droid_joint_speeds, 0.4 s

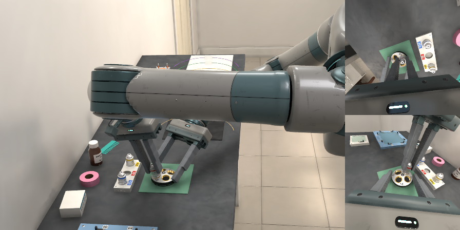R joints 42 41 -66 113 -117 36 -11, 560 -2 875, 29 80 -53, 94 -34 0, 75. L joints 95 17 -116 87 -67 63 150, 585 18 900, -21 -15 -96, 98 -4 -21, 22. Torso joints 745. Base. Camera 85 1085 1650, 33 -83 -45, -94 -34 -7

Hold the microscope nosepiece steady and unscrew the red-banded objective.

[0.00, 0.00, 0.00, 0.00, 0.00, 0.00, 0.00, 0.47, 0.00, 0.00, 0.00, 0.00, 0.00, 0.00, 0.02, 0.71, 0.000, 0.000, 0.000, 0.000]
